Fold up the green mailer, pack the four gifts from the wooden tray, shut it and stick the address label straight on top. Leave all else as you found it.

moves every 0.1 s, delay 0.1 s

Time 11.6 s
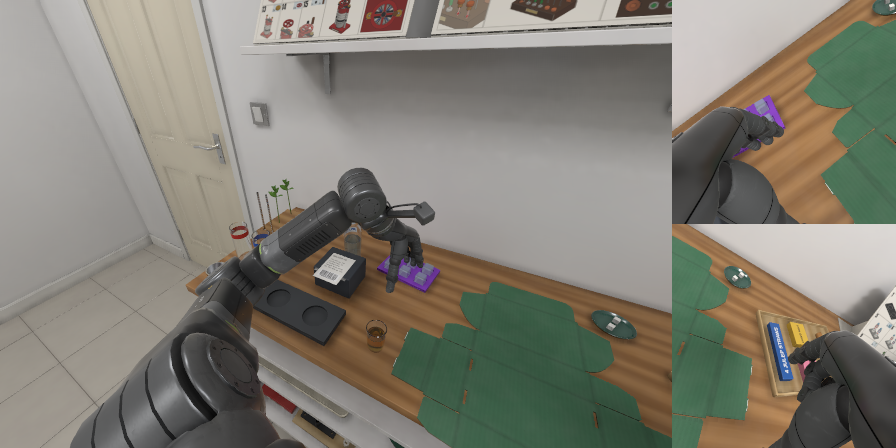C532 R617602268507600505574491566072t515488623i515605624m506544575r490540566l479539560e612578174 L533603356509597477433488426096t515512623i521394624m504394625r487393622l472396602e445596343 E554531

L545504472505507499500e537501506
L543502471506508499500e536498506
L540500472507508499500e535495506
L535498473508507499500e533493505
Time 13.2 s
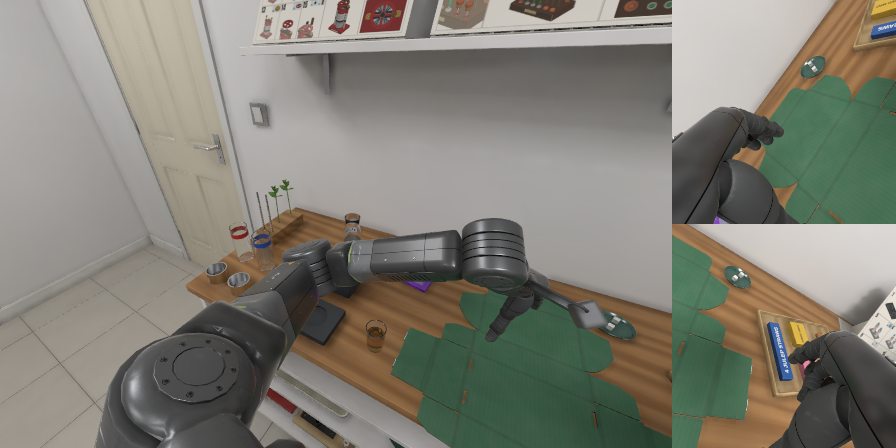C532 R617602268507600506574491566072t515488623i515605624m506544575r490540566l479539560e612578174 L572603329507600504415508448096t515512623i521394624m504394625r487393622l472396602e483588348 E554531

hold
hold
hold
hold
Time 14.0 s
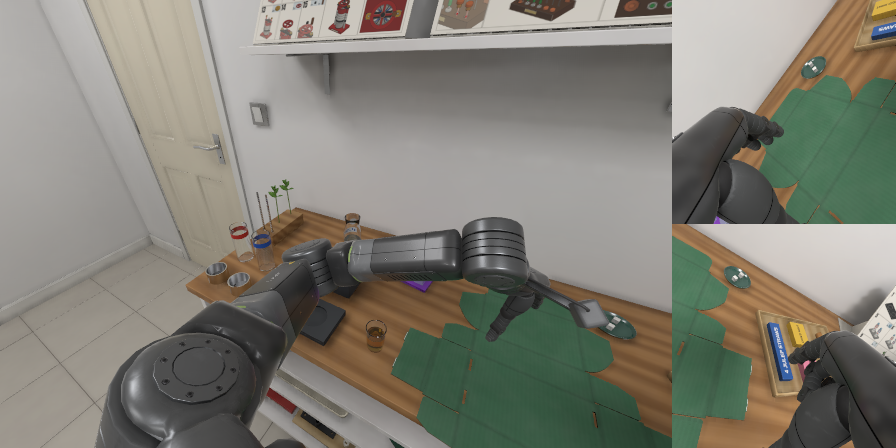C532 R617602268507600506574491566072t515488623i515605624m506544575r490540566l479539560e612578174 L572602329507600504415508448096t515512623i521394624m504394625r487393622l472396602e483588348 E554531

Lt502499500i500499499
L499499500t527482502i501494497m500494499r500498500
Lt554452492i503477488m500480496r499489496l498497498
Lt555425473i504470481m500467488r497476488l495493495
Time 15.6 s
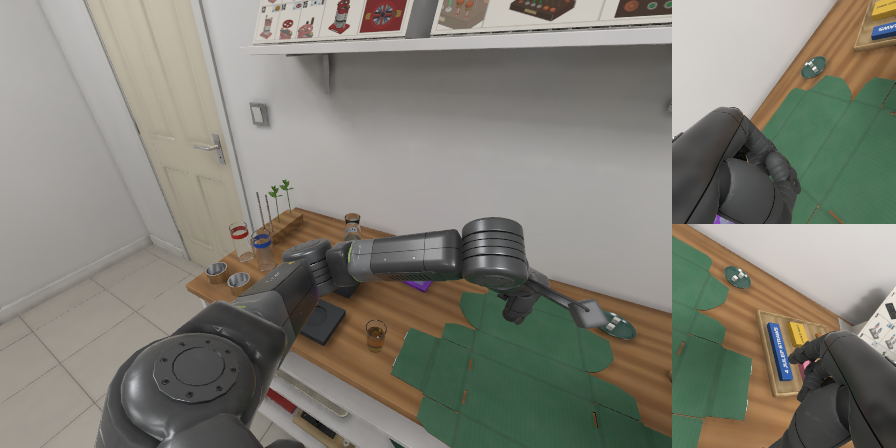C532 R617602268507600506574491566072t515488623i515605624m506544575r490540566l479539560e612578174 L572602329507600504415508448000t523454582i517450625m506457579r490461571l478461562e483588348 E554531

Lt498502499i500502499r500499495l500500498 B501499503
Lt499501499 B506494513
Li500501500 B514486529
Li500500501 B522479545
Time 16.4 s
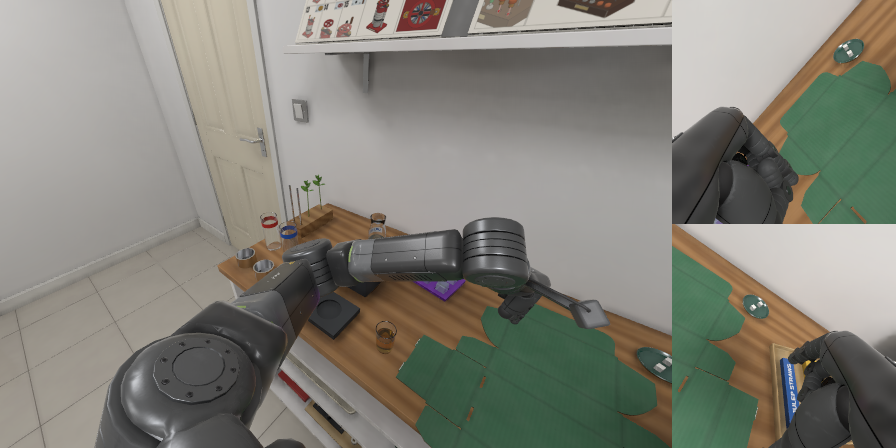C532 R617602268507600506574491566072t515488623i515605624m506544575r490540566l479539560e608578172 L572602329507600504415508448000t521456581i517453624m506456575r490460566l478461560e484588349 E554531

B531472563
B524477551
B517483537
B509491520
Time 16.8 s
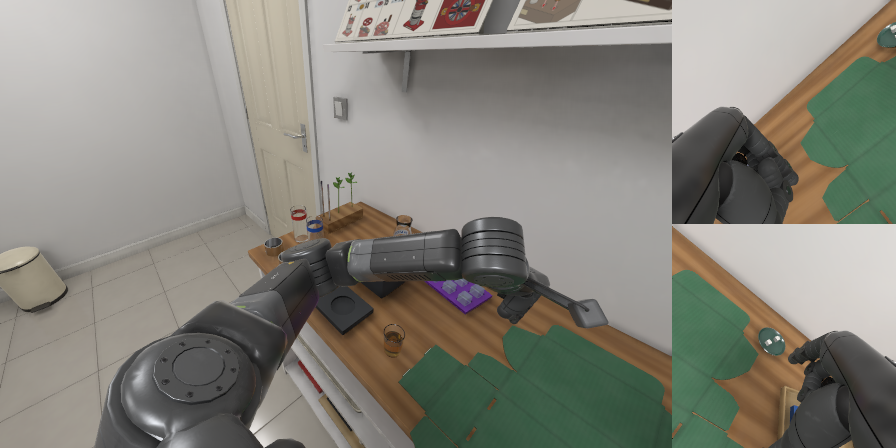C532 R617603268506600506574492566071t515488623i515605624m506544575r490540566l479539560e611578174 L571602329507600504415508448000t521456581i517453624m506456575r490460566l478461560e481588348 E554531

hold
hold
hold
hold
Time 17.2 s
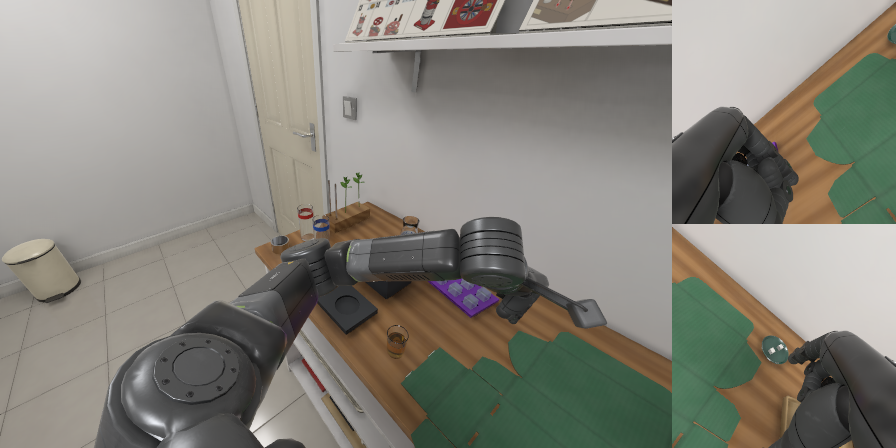C532 R617602268507600506574491566071t515488623i515605624m506544575r490540566l479539560e613578174 L572602329507600504415508448000t521456581i517453624m506456575r490460566l478461560e484588348 E554531

hold
hold
hold
hold
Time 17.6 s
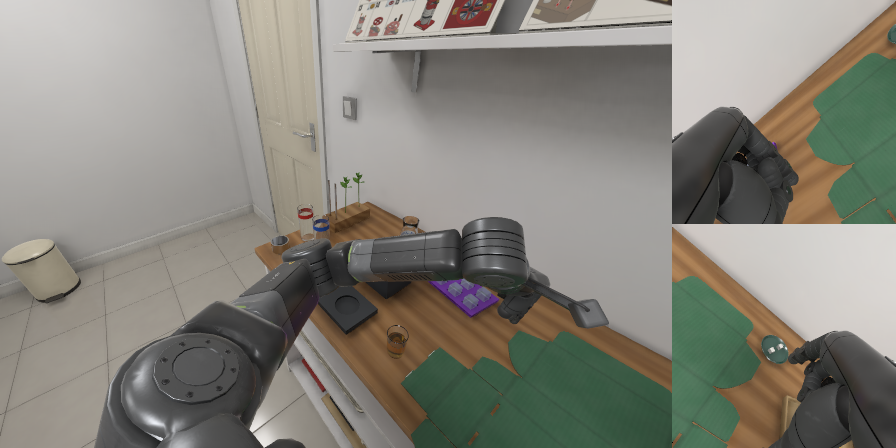C532 R617602268507600506574491566071t515488623i515605624m506544575r490540566l479539560e612578174 L572602329507600504415508448000t521456581i517453624m506456575r490460566l478461560e483588348 E554531

hold
hold
hold
E491502
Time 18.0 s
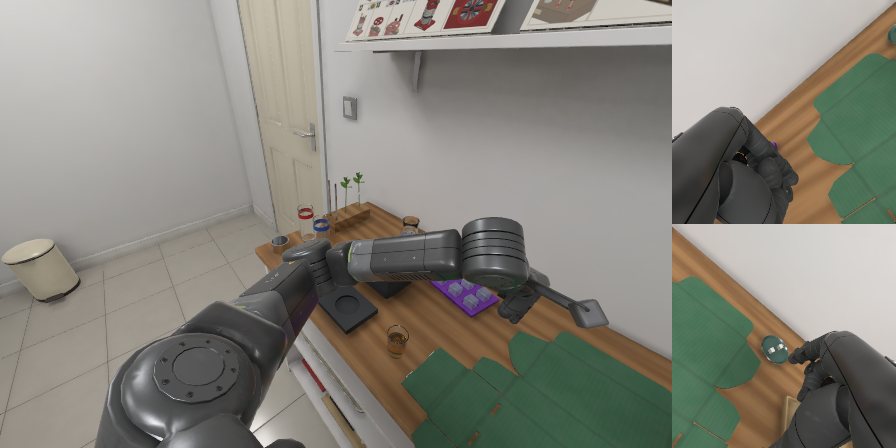C532 R617602268507600506574491566071t515488623i515605624m506544575r490540566l479539560e612578174 L572602329507600504415508448000t521456581i517453624m506456575r490460566l478461560e483588348 E554531

E469508
E437516
E403525
E375532
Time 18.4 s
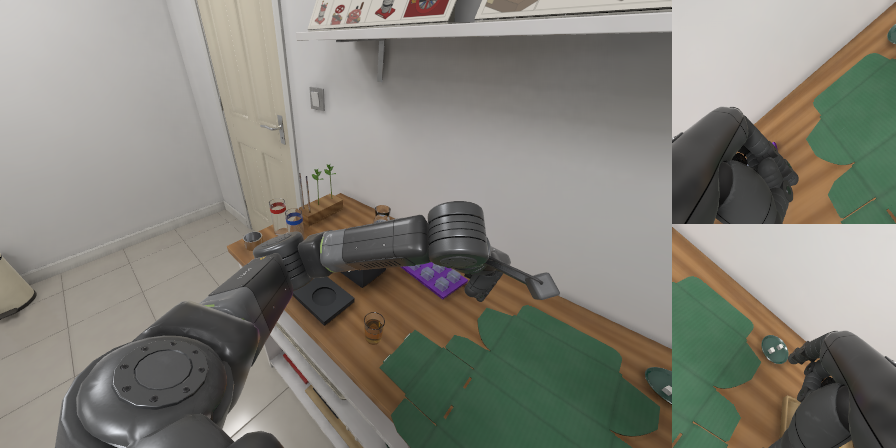C536 R606601292505600507559491580071t515488623i515605624m506544575r490540566l479539560e620576199 L549601342506600506428508431000t521456581i517453624m506456575r490460566l478461560e459587343 E542534

E357537
E351539
E359537
E378532
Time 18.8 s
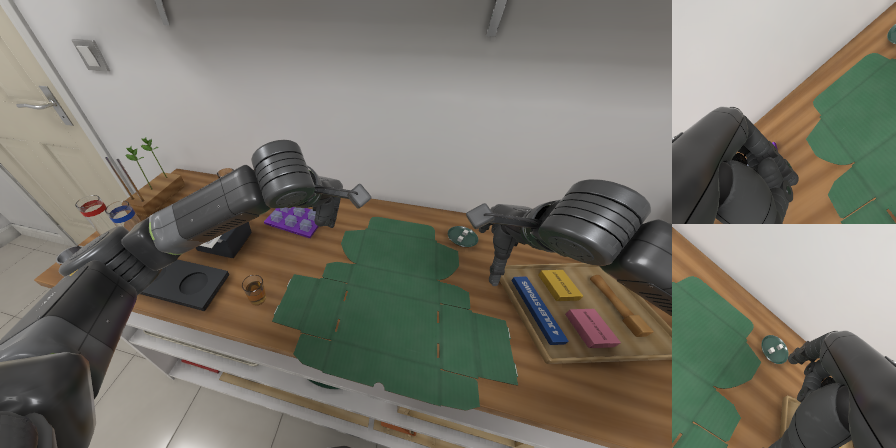C544 R559598339501600509510491599071t515488623i515605624m506544575r490540566l479539560e618573266 L484598354502600508473508404000t521456581i517453624m506456575r490460566l478461560e405584308 E511542

E408524
E443514
hold
hold
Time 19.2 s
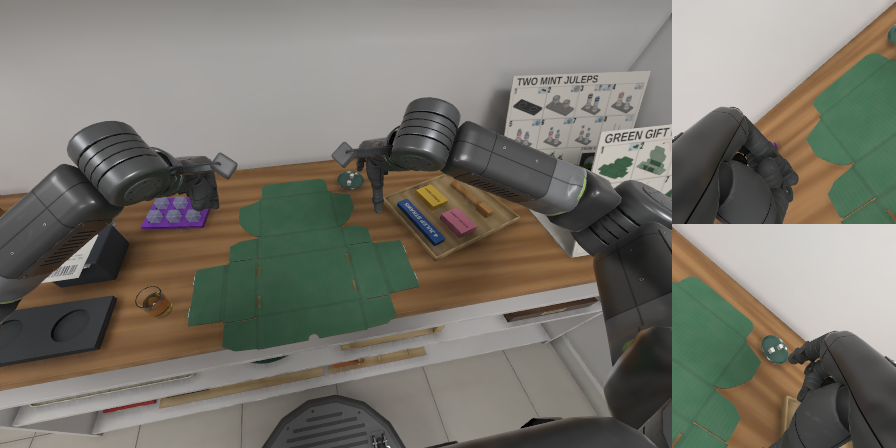C550 R513596355498600508473491596071t515488623i515605624m506544575r490540566l479539560e595571309 L438596340499600508510508401000t521456581i517453624m506456575r490460566l478461560e382582269 E489548

hold
hold
hold
hold
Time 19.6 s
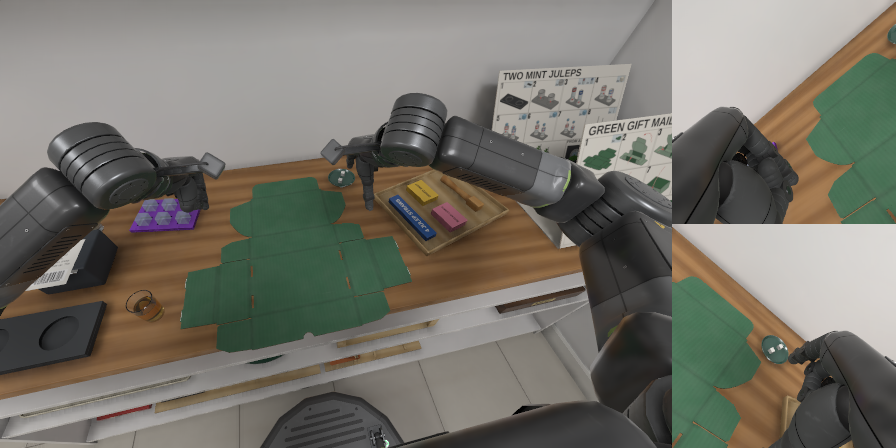C550 R510596355498600508471491595071t515488623i515605624m506544575r490540566l479539560e593571312 L435596339499600508512508401000t521456581i517453624m506456575r490460566l478461560e381582267 E488548

R499509502499501500500t500503501i500493502 L500508502503500500500
R498520504498502500500t500508501i500487501 L499518506506500501500
R498528506497503499500t500511501i500485498 L498526508508500501500
R498526507498503499500t500512500i500489494 L498525509509500501500
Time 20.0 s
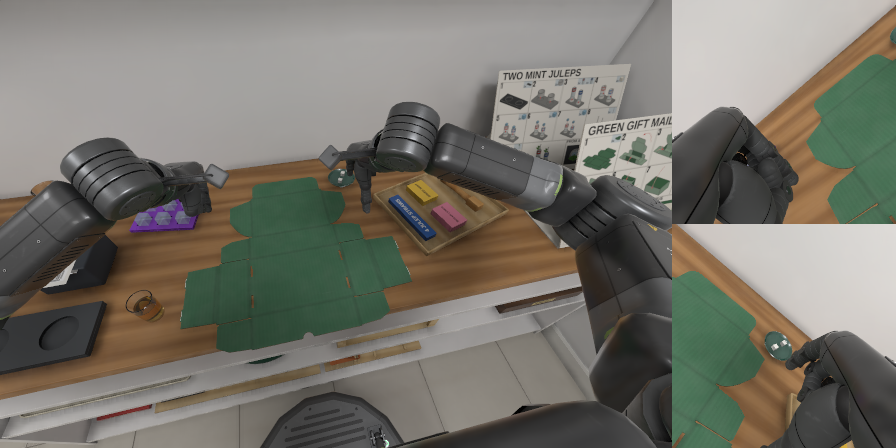C550 R509601357498600507472493596060t515494624i515594625m506544575r490540566l479539560e593573312 L435600341498599513512513402000t521456581i517453624m506456575r490460566l478461560e381584265 E488548

R498526507498504499500t500510497i500490486 L499525508509500501500
R497526506498503500500t500510491i501489485 L499525508509500501500
R498527506497503500500t500512483i501492489 L499525508508500501500
R498526506498503500500t501510486i501497496 L499526509508500501500
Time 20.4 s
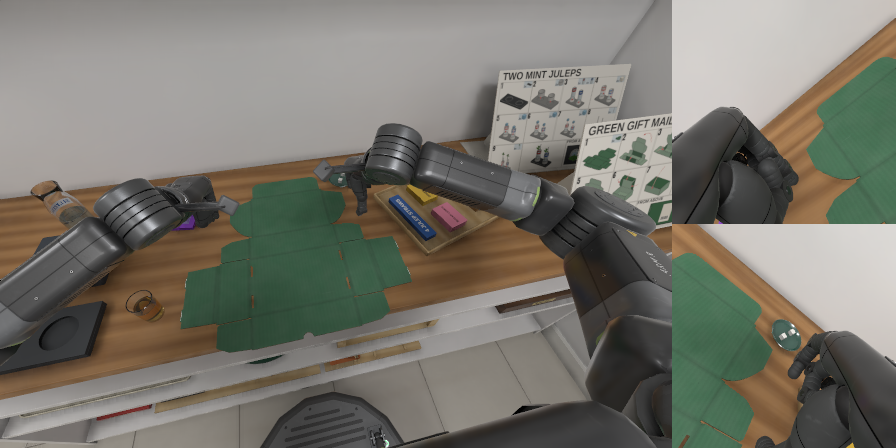C550 R509611359499600503476497597036t516509618i516578609m506544575r490540566l479539560e590578311 L435610345497597524512524404000t521456581i517453624m506456575r490460566l478461560e381590260 E488548

R498526506498504500500t499504497i500498499l500500499 L498525509509499501500
R498526506498503499500t500508500i502490497m500500497r500500498l500501498e493508501 L498525509509499501500
R498527507497503499500t500503497i500499500m500500499r499500500l500501500e493507501 L499525508509500501500e503513490
R498526507498503500500t500505496i500496499m500500499r500500499l500500499 L499525509508500501500
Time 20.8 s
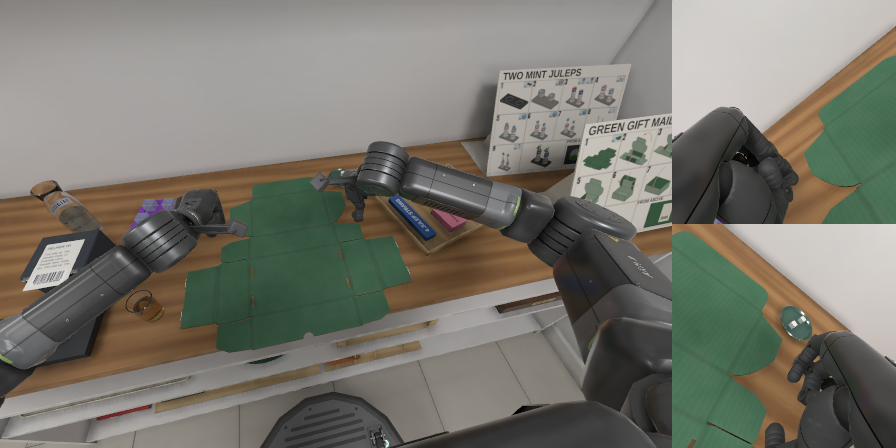C550 R508622362500600500480500598023t516519610i517570606m506544573r490541565l479539559e588582311 L434620350496594535513535407000t521456581i517453624m506456575r490460566l478461560e382596256 E488548

R498526506498504500500t500495499i499505502m500500501r500500501l500500501 L499525509509500501500
R498526506498503500500t500499499i499502501m500500501 L499525509509500501500
R498526506497503499500t500498499i499504501 L499525508508500501500
R498526506498503499500 L498525508508499501500
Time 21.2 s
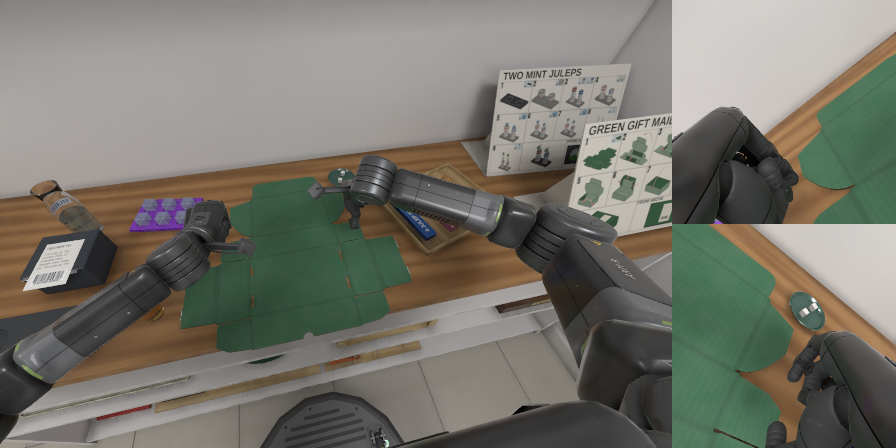C550 R507633365500600496485504599025t516518607i516574607m506544574r490540566l478539560e584585311 L433630354494589545512545412000t521456581i517453624m506456575r490460566l478461560e385601252 E488548

R498526505498503500500i500501500 L499525506507499501500
R499525504499502500500 L500524504505500501500e509512494
R500524502 L500523502503500501500e507508496
R500521500 L500521501
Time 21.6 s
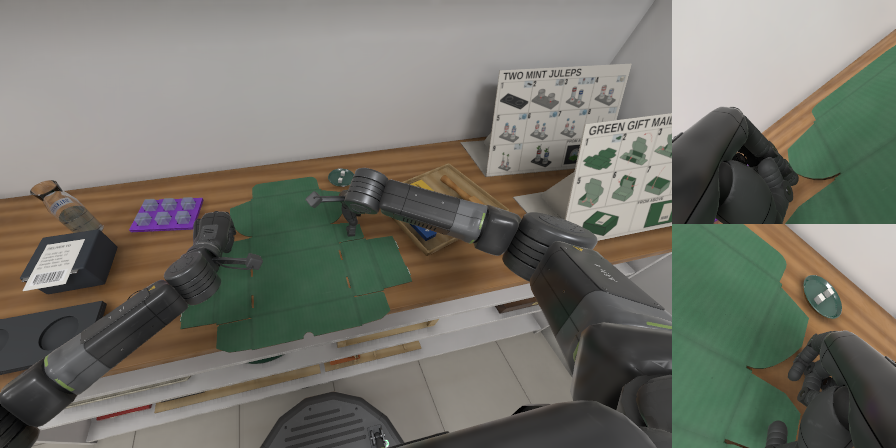C550 R506645367501600493488507599026t516518606i516575608m506544574r490540566l478539560e580591310 L433641357493585552511553416000t521456581i517453624m506456575r490460566l478461560e389608249 E488548

R500513499 L500514499
hold
hold
Rt501500500
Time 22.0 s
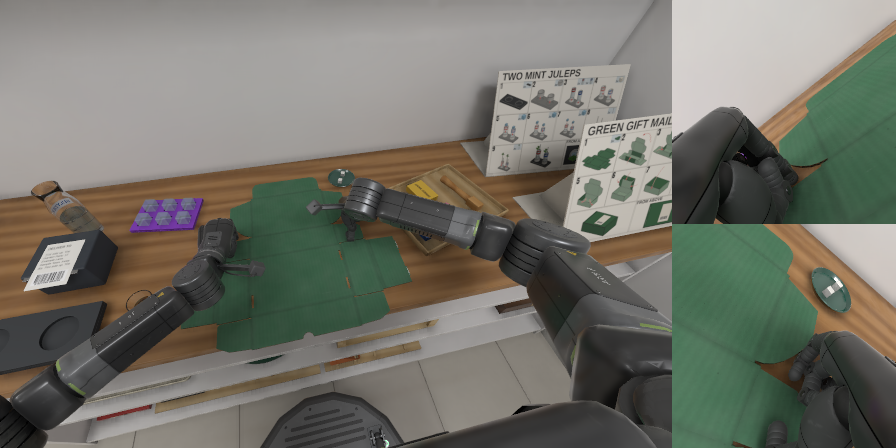C550 R506648367501600494488506599026t516518606i516575607m506544574r490540566l478539560e580592310 L433645357493585553511553416000t521456581i517452624m506456575r490460566l478461560e390610249 E488548

hold
R498501496 L503501498
R493501491t501500501i500501502 L509501496
R490501485 L512500491
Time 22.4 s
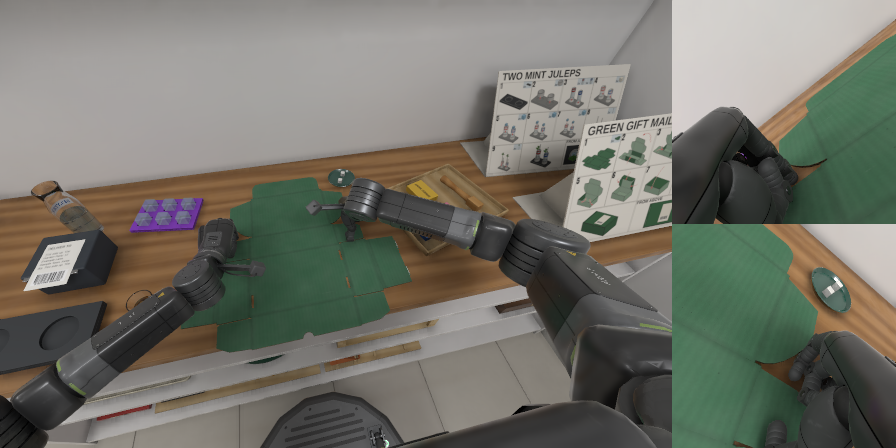C550 R506648367501600494488506599026t517518606i516575607m506544574r490540566l478539560e580592310 L433645357493585553511553416000t521456581i517452625m506456575r490460566l478461560e390610249 E488548

R493501482 L510500487
R498501481i500500501 L504500483
R501502480t499500500e506501497 L500500482
R503497486e506497499 L498495485500501500500
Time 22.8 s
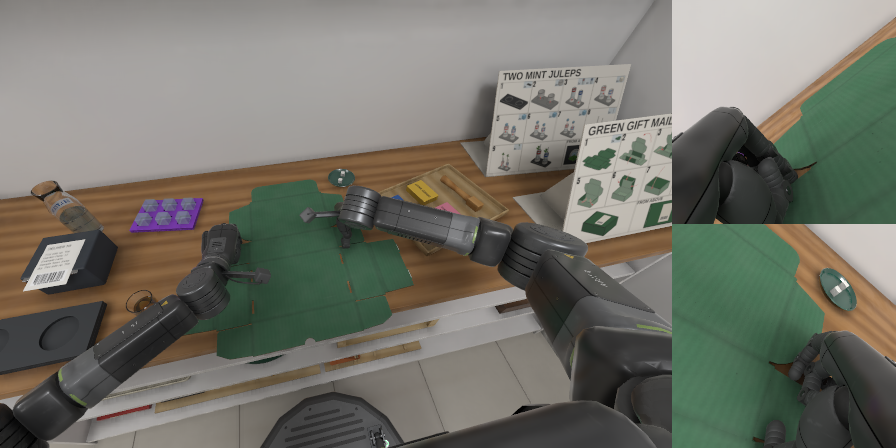C550 R503647361500600494488506599026t517518607i516576608m506544574r490540566l478539560e579594309 L436645352493585553511553416000t521456581i517451625m506456575r490460566l478461560e391611246 E488548

R504487497498501500500i500499501 L496485492499501500500
R503481513497502500500 L500480490497503501500
R498483527496504500500i500499499 L511483480493507501500
R493490535494506500500 L522492467489511502500e484484499
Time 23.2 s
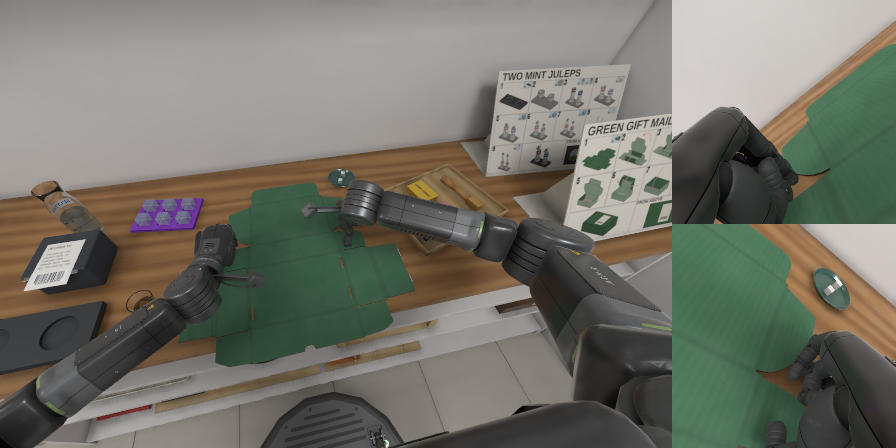C550 R504643362500600492490508599026t516518607i516575609m506544574r490540566l478539560e581592310 L436640348494586551509551414000t521456581i517453624m506456575r490460566l478461560e387609244 E488548

R490494540493508500500i500500499 L528496460487514503500
R489496542493509500500 L530498458487514503500
R489497542493509500500 L533499457486514503500
R489496542493508500500 L533499457486514503500
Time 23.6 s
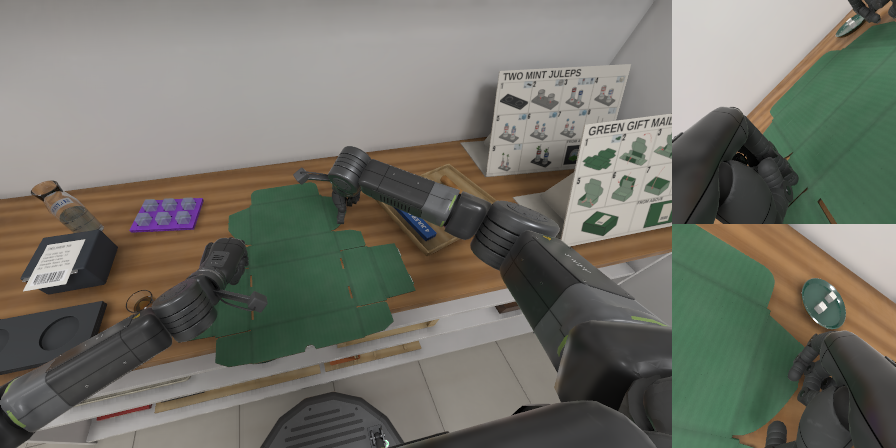C550 R500642377499598482501518598026t516518607i516575607m506544574r490540566l478539560e569588315 L447639332498593537491536407000t521456581i517453624m506456575r490460566l478461560e383604243 E488548

R490496540493508500500 L531499459487514503500e498493508
R492497533495507500500 L530498460487514503500e499494510
R495498519497504500500 L530498459487514503500e503497513
L533498457486514503500
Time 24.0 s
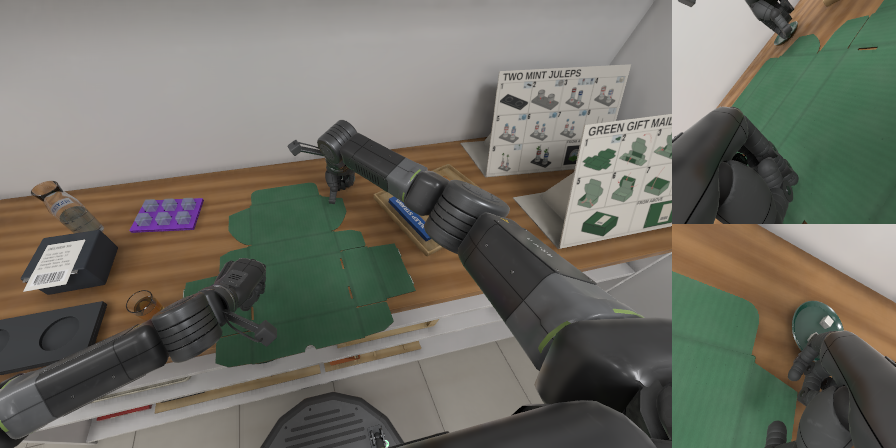C550 R497641391497596472510528595026t516518607i516575607m506544574r490540566l478539560e549582320 L459639316499598520473519406000t521456581i517453624m506456575r490460566l478461560e382602246 E488548

L534499456486514503500
L535499456486514503500
L534500457486514503500
L530499461487513502500
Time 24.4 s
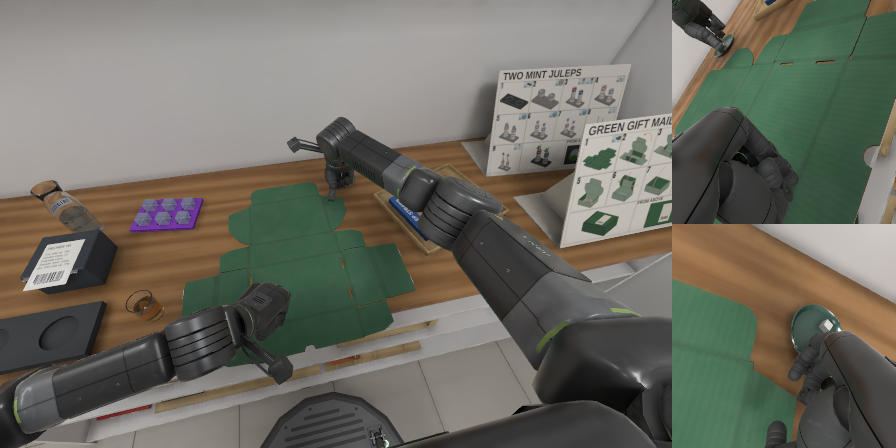C550 R496640392497596472511528595026t516518607i516575607m506544574r490540566l478539560e546580320 L472639298497600502455501411000t521456581i517453624m506456575r490460566l478461560e386603251 E488548

L518499476492508501500e512502514
Le504498507
hold
hold
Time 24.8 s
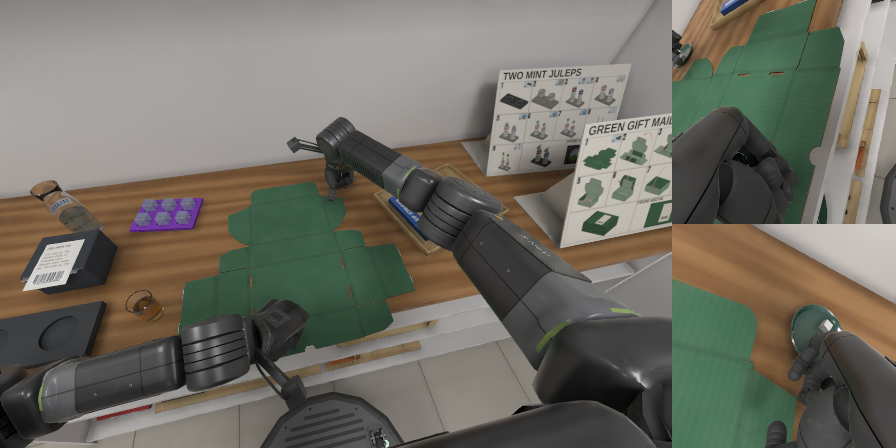C550 R496641392497596472511528595026t516518607i516575607m506544574r490540566l478539560e546581320 L478639289496600493447492416000t521456581i517453624m506456575r490460566l478461560e391605256 E488548

L500499500500500500500
hold
hold
R501498499
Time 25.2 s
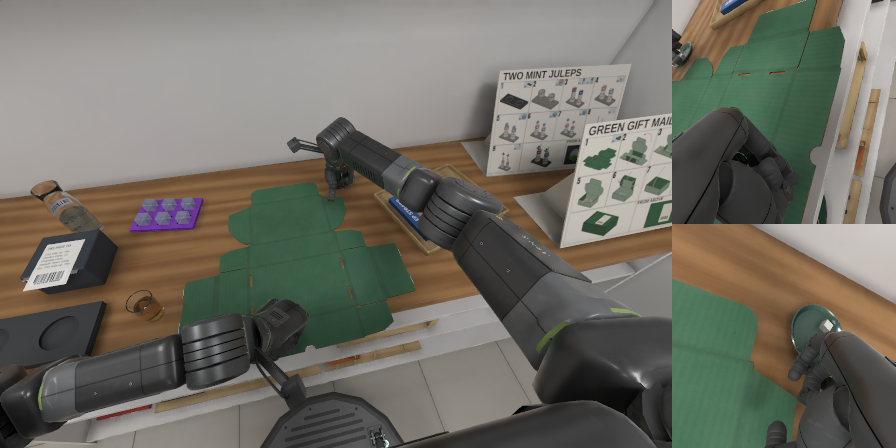C550 R496641392497596472511528595026t516518607i516575607m506544574r490540566l478539560e546581320 L478639290496600493447492416000t521456581i517453624m506456575r490460566l478461560e391605256 E488548

hold
hold
R500499499
hold
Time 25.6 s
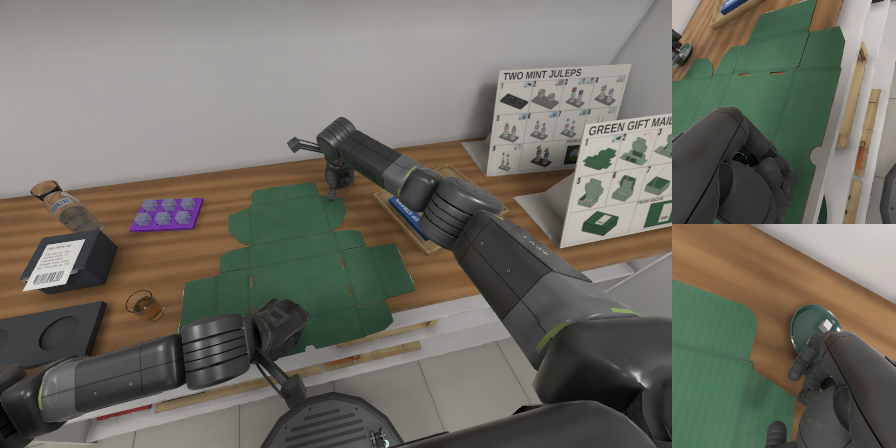C550 R496640392497596472511528595026t516518607i516575607m506544574r490540566l478539560e546581320 L478639290496600493447492416000t521456581i517453624m506456575r490460566l478461560e391605256 E488548

R500502499 L501500499
R501510499 L502503499
R501515498500499500500 L503506498
R501512498 L503507498
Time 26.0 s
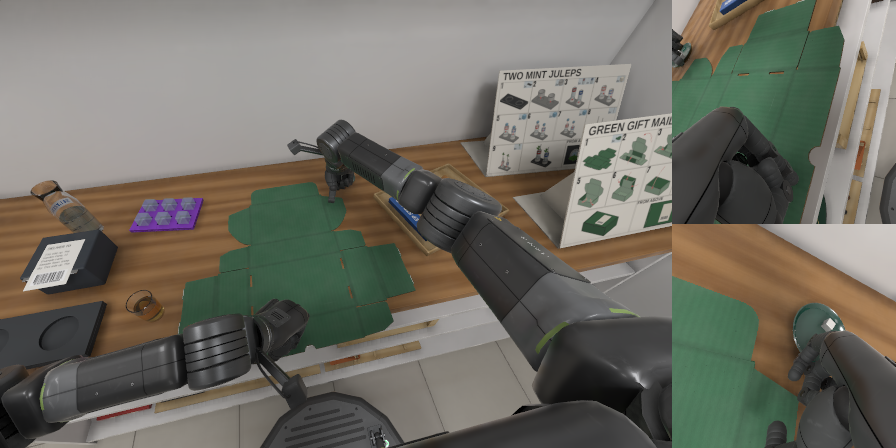C550 R496643392497596472510528595026t516518607i516575607m506544574r490540566l478539560e545581320 L478640290496600493447492416000t521456581i517453624m506456575r490460566l478461560e391605256 E488548

L503507498500499500500
L503508499
L502509499
L501510500
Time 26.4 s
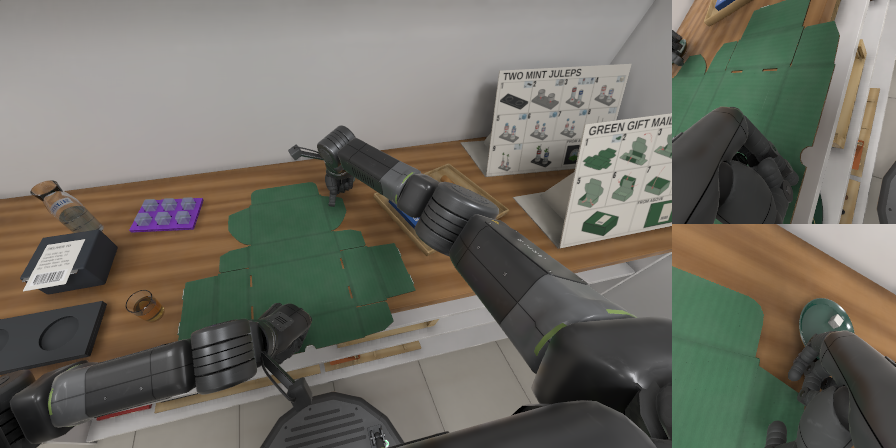C550 R496645392497596472510528596026t516518607i516575607m506544574r490540566l478539560e545582319 L479643289496600493448492415000t521456581i518453624m506456575r490460566l478461560e392607255 E488548

L500509499
L500507498
L500504498
Li499497501
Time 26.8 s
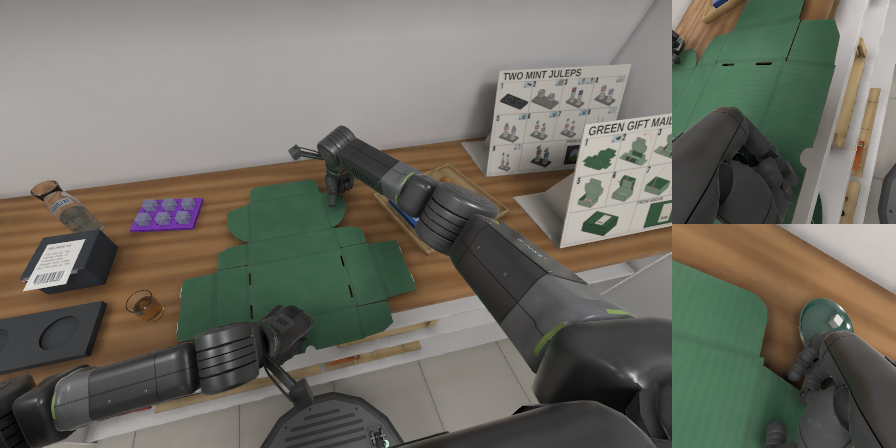C550 R497645392497596472510528596026t516518607i516575607m506544574r490540566l478539560e545582320 L479645290496600493447492415000t521456580i518454624m506456575r490460566l478461560e392608254 E488548

hold
Rt500500499 Li499496501
R501499497 Li499495502
R500500494
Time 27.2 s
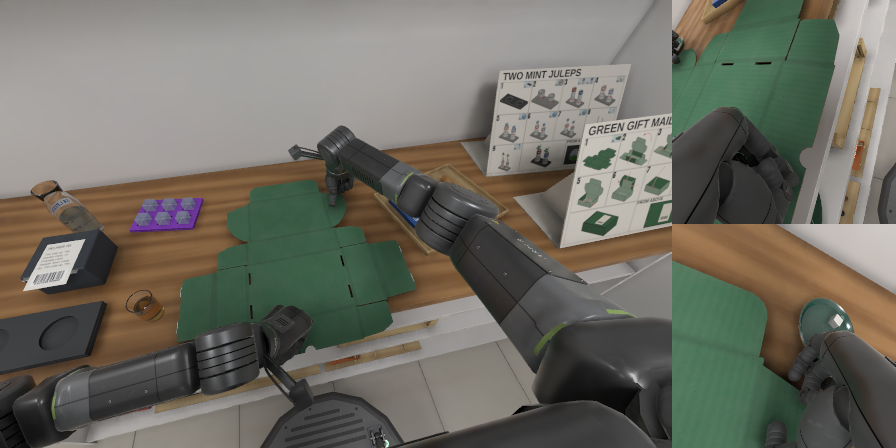C550 R496645392497596472510528596026t516518606i516575607m506544574r490540566l478539560e545582320 L479645290496600493447492415000t521456580i518454624m506456575r490460566l478461560e392608254 E488548

R500500491t501500500
R500500489
R499498488 Li499495502
R499498486e512502500
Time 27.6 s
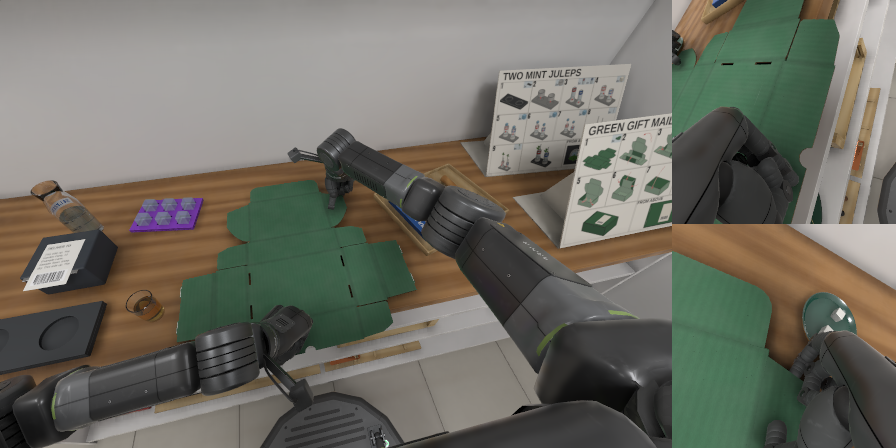C550 R496645388497596472510528596027t517519606i516577608m506544574r490540566l478539560e549584319 L479646289496600493447492415000t521456580i518455624m506456575r490460566l478461560e392608254 E488548

R499497489t499500501i500498500 L499494500i499493502
R499498493t500503500i501495499m500500499r500500499l501500499 L499484501
Rt500508499i501490497m500500497r500500497l501500497 L499480508504497499500i499493502
R500499499t500499500i500499500m500500499r500499500l501500500 L500484515508494497500
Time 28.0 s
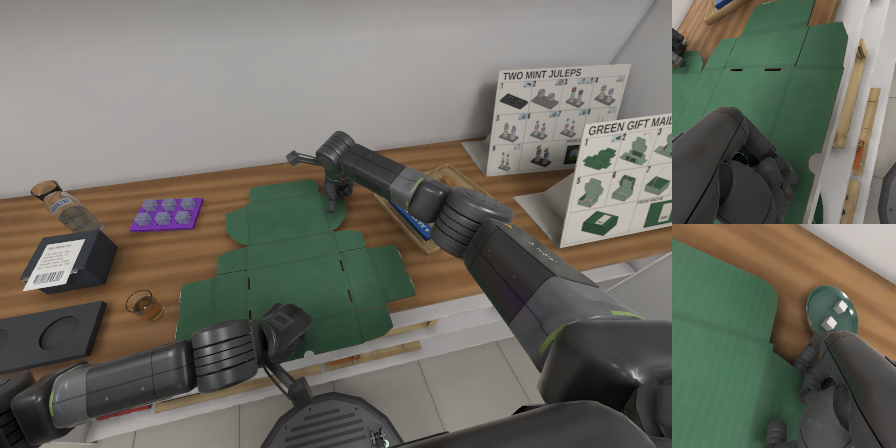C550 R496645385497596472510528596023t516521606i516575608m506544573r490540565l479539559e551585319 L479642290496600493448492415000t521456580i517452625m506456575r490460566l478461560e392607255 E488548

Rm500500502r500500501l500500501 L499491522512491496500i500499500
Rt499495501i499504501r500500502 L499495527514490495500i500501500
Rt500498500i500502500m500500503 L499498529515489494500
Rm500500501 L499498530515488494500i500499500
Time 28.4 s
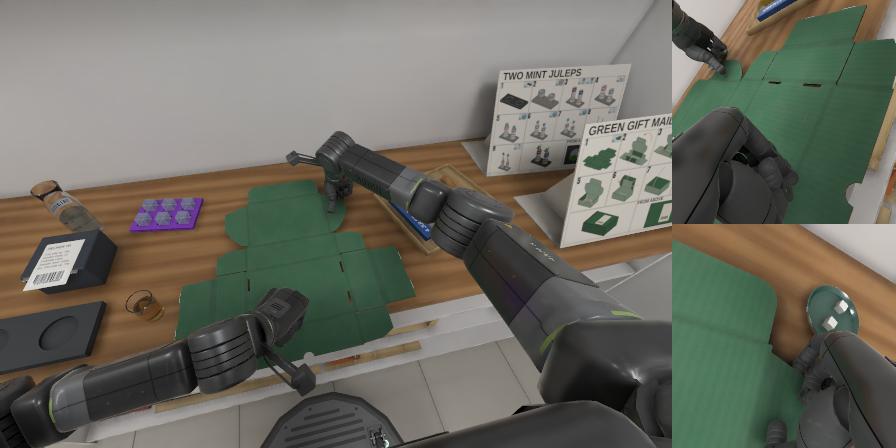C550 R496645385497596472510528596026t516519607i516576608m506543574r490540566l479539559e551585319 L479639300502600509458508410000t521456580i517452625m506456575r490460566l478461560e392608254 E488548

L500499529515488494500e505509491
Ri500500499 L500499529515488494500e507509492
Rm500500499 L500503525513490495500i500502500e507510492
L500507519511492496500
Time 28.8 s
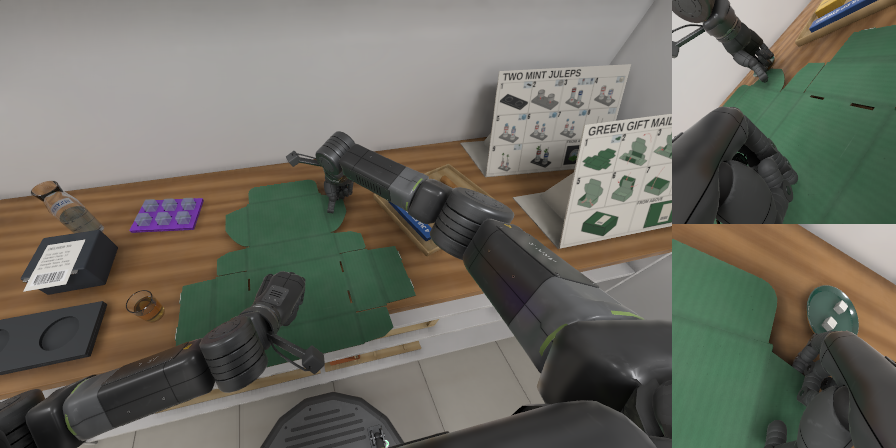C550 R496645385497596472510528596026t517519606i516576608m506544575r490540566l479539559e551585319 L479639312507596529475529408000t521456580i517452624m506456575r490460566l478461560e394612250 E488548

L500513511507495497500i500501500
L500518505i500499500
Ri500499499 L500516501
Ri500499500
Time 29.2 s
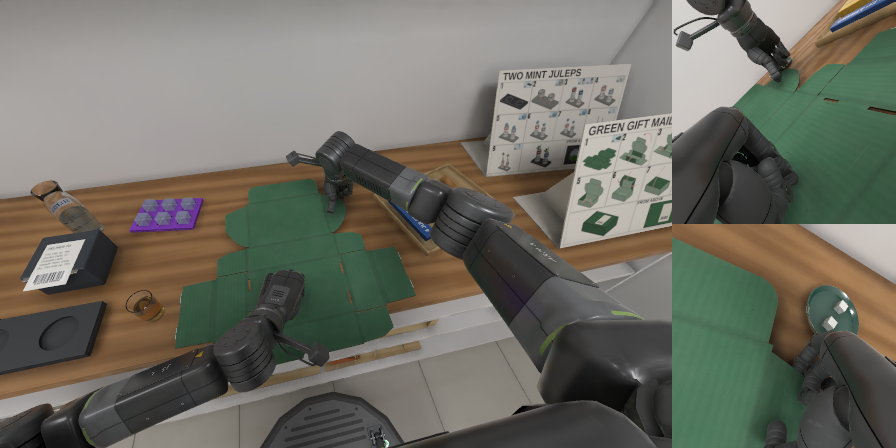C550 R496645385497596472510528596026t517519606i516576607m506544574r490540566l479539559e551585319 L479644317508593537481538409000t521456580i518454624m506456575r490460566l478461560e397615247 E488548

hold
L500507499499500501500i500498501
hold
Ri500499499m501500500
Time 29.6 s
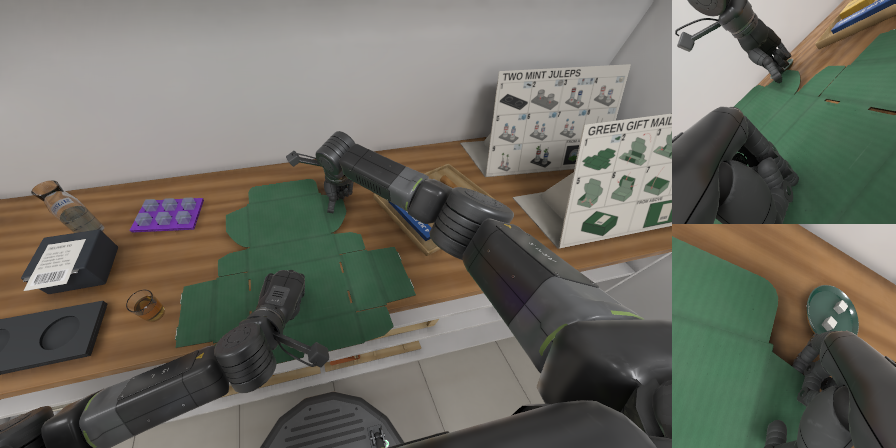C550 R496645386497596472510528596026t517519606i516576608m506544574r490540566l479539559e551585319 L479644318508592538481539410000t521456580i518454624m506456575r490460566l478461560e397616247 E488548

R501495499501499500500i500498499 Li499498501
R503483496503497500500
R504471493505495499500
R505465489506493500500i500498500 Li499497501
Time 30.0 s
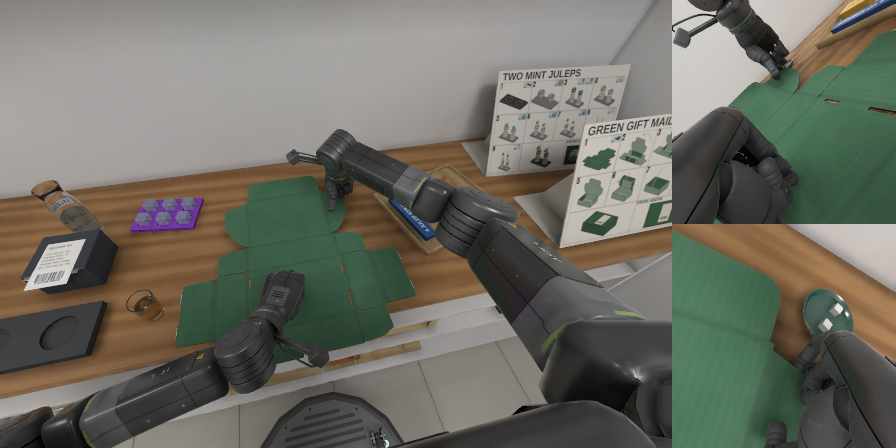C550 R496641385498597475507525596026t517518606i516576607m507544574r490540566l479539560e553584319 L479644317509592538481539410000t521456580i517453624m506456575r490460566l478461560e397616246 E488548

R506465487506492500500
R507466485505491500500
R507467483504491500500m499500500
R507470480504491500500i501497499e527490498
